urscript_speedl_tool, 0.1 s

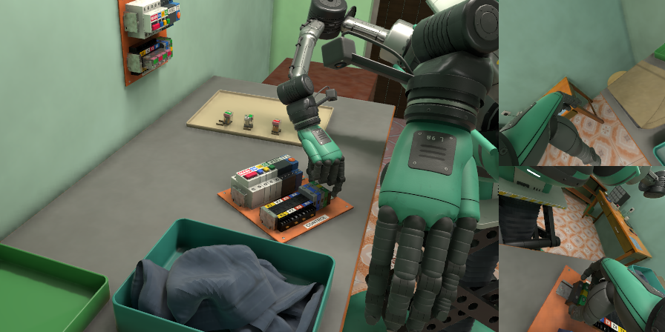R 192 577 920, -1 100 -1, 62 0 -78, 35, tips 15 12 124, 15 81 126, 6 44 74, -10 40 63, -22 40 57. L 142 302 339, 1 100 -1, 34 1 94, 96, tips 15 12 123, 21 -106 124, 4 -106 125, -13 -107 122, -28 -104 102. Base. Camera 628, 2 50 86, 100 -4 0

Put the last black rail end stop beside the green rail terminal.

speedl(in_tool([0.000, 0.000, -0.018, 0.05, 0.09, -0.06]), a=5) # right
rq_move(161) # right
set_thumb([0.000, 0.000, 0.000]) # right
set_index([0.000, 0.000, 0.000]) # right
set_middle([0.000, 0.000, 0.000]) # right
set_ring([0.000, 0.000, 0.000]) # right
set_little([0.000, 0.000, 0.000]) # right
speedl(in_tool([0.000, 0.000, 0.000, 0.00, 0.00, 0.00]), a=5) # left
rq_move(0) # left
set_thumb([0.000, 0.000, 0.000]) # left
set_index([0.000, 0.000, 0.000]) # left
set_middle([0.000, 0.000, 0.000]) # left
set_ring([0.000, 0.000, 0.000]) # left
set_little([0.000, 0.000, 0.000]) # left
set_base([0.000, 0.000, 0.00])
